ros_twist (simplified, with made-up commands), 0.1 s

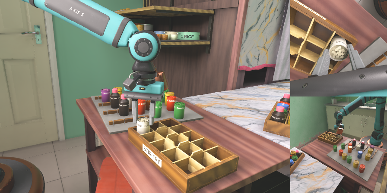R 607 -360 79, 0 0 -100, -75 66 0, 40. Camera 332 -891 347, 44 84 -31, 89 -46 2

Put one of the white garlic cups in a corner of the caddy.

twist: {linear: {x: 0.006, y: -0.002, z: -0.016}, angular: {x: 0.00, y: 0.00, z: 0.00}}
gripper: {position: 0.036}
